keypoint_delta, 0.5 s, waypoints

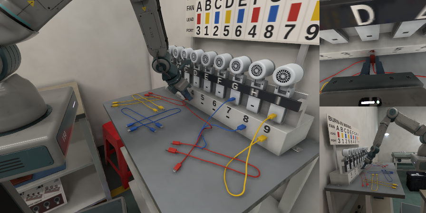R 110 321 691, 50 82 27, 47 1 -88, 15. Camera 1173, -3 46 88, 100 7 0

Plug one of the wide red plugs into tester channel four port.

R504500502509499488495498513
